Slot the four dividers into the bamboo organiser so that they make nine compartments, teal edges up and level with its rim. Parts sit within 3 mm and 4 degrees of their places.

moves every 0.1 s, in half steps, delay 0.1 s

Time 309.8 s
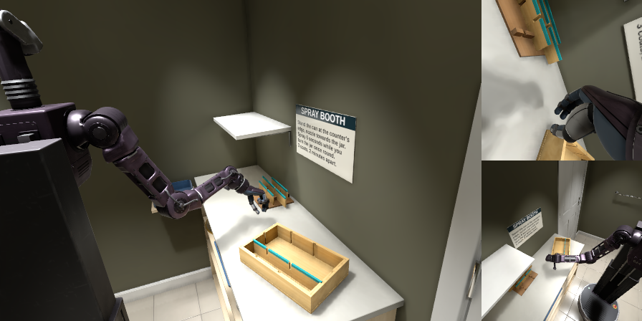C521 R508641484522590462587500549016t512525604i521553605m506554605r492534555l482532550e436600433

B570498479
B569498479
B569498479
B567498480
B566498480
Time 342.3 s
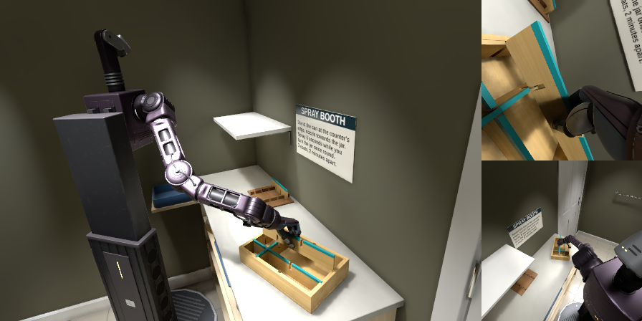C521 R533642427536589473566496575001t512532604i519546605m505546605r492536547l481535543e445580442

hold
hold
R497498503
R497490503
R499490503
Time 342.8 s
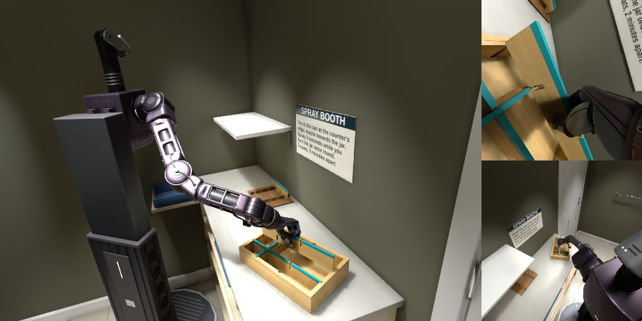C521 R533641427536589473567496575002t512532604i519546605m505546605r492536547l481535543e445580441

R499490503
hold
hold
hold
R497494503500504500500
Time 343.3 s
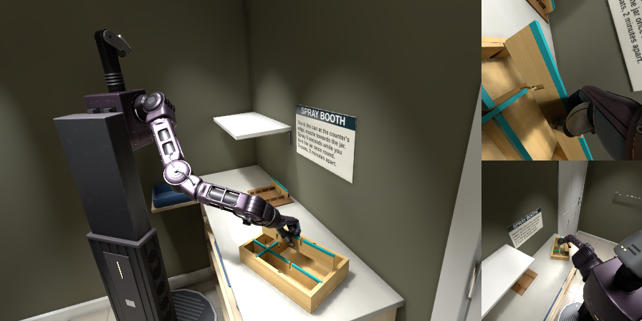C521 R533640427536589473567496575002t513532605i519546605m505546605r492536547l481535543e444579441

R495492504501508497500
R495496504
R497500505499502498500
hold
R499500503
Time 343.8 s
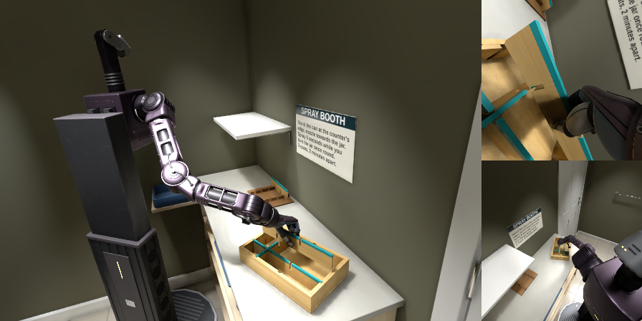C521 R532640427536589472569495572002t513532605i519546605m505546605r492536547l481535543e442580440

hold
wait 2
R499500504
R501502504
R501504502
R499506503
